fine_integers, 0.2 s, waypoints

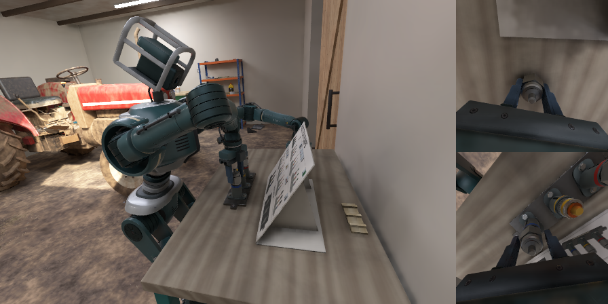R 300 -1 99, 0 0 -100, 45 89 0, 51. L 538 278 23, 0 0 -100, -98 18 0, 38. Base. Camera 510 -735 495, -28 89 -35, 96 27 -9
29986,-67,9949,7281,30518,-16,5069,53765,27811,2250,-20105,24110,-1,3766,0,0,0

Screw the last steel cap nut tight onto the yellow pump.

30001,-60,11900,7264,30505,2,5069,52567,28486,4233,-20104,24094,-11,3265,-25,-1,-2
